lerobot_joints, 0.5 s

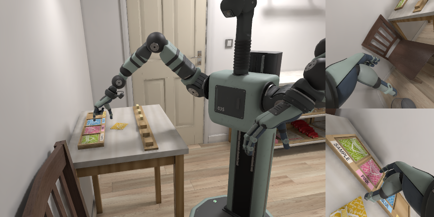R joints 142 14 -55 104 -37 -1 -6, 455 -518 69, 2 2 -100, 91 -41 1, 48, tips 13 -2 104, 12 81 105, 5 36 62, -8 34 55. L joints 165 66 44 108 65 -32 -81, 435 305 202, -1 0 -100, -77 64 0, 81, tips 13 10 103, 18 -89 104, 3 -89 105, -11 -90 102. Torso joints 590. Base. Camera 960 522 476, -63 -71 -31, -74 67 -3
{"right_j1.pos": 141.8, "right_j2.pos": 13.8, "right_j3.pos": -55.2, "right_j4.pos": 104.0, "right_j5.pos": -37.1, "right_j6.pos": -1.0, "right_j7.pos": -5.5, "right_grip.pos": 60, "right_thumb_x.pos": 12.8, "right_thumb_y.pos": -2.1, "right_thumb_z.pos": 104.2, "right_index_x.pos": 12.1, "right_index_y.pos": 80.7, "right_index_z.pos": 105.1, "right_middle_x.pos": 5.4, "right_middle_y.pos": 36.3, "right_middle_z.pos": 62.1, "right_ring_x.pos": -8.5, "right_ring_y.pos": 33.7, "right_ring_z.pos": 55.4, "left_j1.pos": 164.6, "left_j2.pos": 65.9, "left_j3.pos": 43.8, "left_j4.pos": 108.4, "left_j5.pos": 65.1, "left_j6.pos": -32.1, "left_j7.pos": -80.5, "left_grip.pos": 100, "left_thumb_x.pos": 12.6, "left_thumb_y.pos": 10.3, "left_thumb_z.pos": 103.3, "left_index_x.pos": 17.7, "left_index_y.pos": -89.0, "left_index_z.pos": 104.3, "left_middle_x.pos": 3.4, "left_middle_y.pos": -89.5, "left_middle_z.pos": 105.3, "left_ring_x.pos": -10.6, "left_ring_y.pos": -90.1, "left_ring_z.pos": 102.1, "t1.pos": 590.1, "forward.pos": 0.0, "left.pos": 0.0, "turn_left.pos": 0.0}

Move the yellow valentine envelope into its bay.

{"right_j1.pos": 143.1, "right_j2.pos": 26.9, "right_j3.pos": -59.4, "right_j4.pos": 92.6, "right_j5.pos": -57.7, "right_j6.pos": -16.5, "right_j7.pos": -35.5, "right_grip.pos": 60, "right_thumb_x.pos": 13.1, "right_thumb_y.pos": -2.7, "right_thumb_z.pos": 103.8, "right_index_x.pos": 12.2, "right_index_y.pos": 80.6, "right_index_z.pos": 105.1, "right_middle_x.pos": 5.5, "right_middle_y.pos": 36.4, "right_middle_z.pos": 61.9, "right_ring_x.pos": -8.5, "right_ring_y.pos": 33.7, "right_ring_z.pos": 55.5, "left_j1.pos": 164.5, "left_j2.pos": 65.9, "left_j3.pos": 43.8, "left_j4.pos": 108.4, "left_j5.pos": 65.0, "left_j6.pos": -32.1, "left_j7.pos": -80.5, "left_grip.pos": 100, "left_thumb_x.pos": 12.6, "left_thumb_y.pos": 10.3, "left_thumb_z.pos": 103.3, "left_index_x.pos": 17.7, "left_index_y.pos": -89.0, "left_index_z.pos": 104.3, "left_middle_x.pos": 3.4, "left_middle_y.pos": -89.5, "left_middle_z.pos": 105.3, "left_ring_x.pos": -10.6, "left_ring_y.pos": -90.1, "left_ring_z.pos": 102.1, "t1.pos": 590.1, "forward.pos": 0.0, "left.pos": 0.0, "turn_left.pos": 0.0}
